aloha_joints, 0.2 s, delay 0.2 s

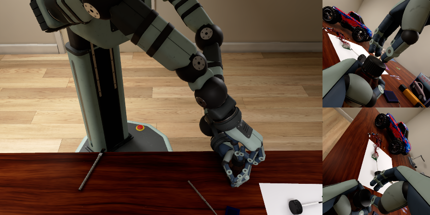R joints 118 5 25 76 12 -7 -25, 654 -91 95, 1 1 -100, 94 33 2, 13, tips 5 33 100, 20 59 105, 6 57 105, -8 35 51. L joints 69 -6 46 43 -32 33 13, 663 -128 41, 43 -90 -10, -90 -44 -1, 0, tips 13 -34 99, 17 -39 102, 4 -35 99, -10 -37 100. Torso joints 653. Camera 844 -569 659, -54 54 -65, 71 70 -1
[1.196, -0.104, 0.805, 0.750, -0.558, 0.584, 0.224, 0.00, 0.013, -0.034, 0.099, 0.017, -0.039, 0.102, 0.004, -0.035, 0.099, -0.010, -0.037, 0.100, 2.056, 0.091, 0.430, 1.321, 0.209, -0.115, -0.440, 0.16, 0.005, 0.033, 0.100, 0.020, 0.059, 0.105, 0.006, 0.057, 0.105, -0.008, 0.035, 0.051, 0.653]

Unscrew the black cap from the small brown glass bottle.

[1.200, -0.099, 0.808, 0.751, -0.552, 0.570, 0.231, 0.00, 0.018, -0.062, 0.082, 0.015, -0.018, 0.088, 0.005, -0.033, 0.098, -0.009, -0.034, 0.098, 2.082, 0.099, 0.431, 1.367, 0.216, -0.103, -0.432, 0.59, 0.013, 0.009, 0.105, 0.020, 0.068, 0.105, 0.006, 0.067, 0.105, -0.008, 0.034, 0.056, 0.653]
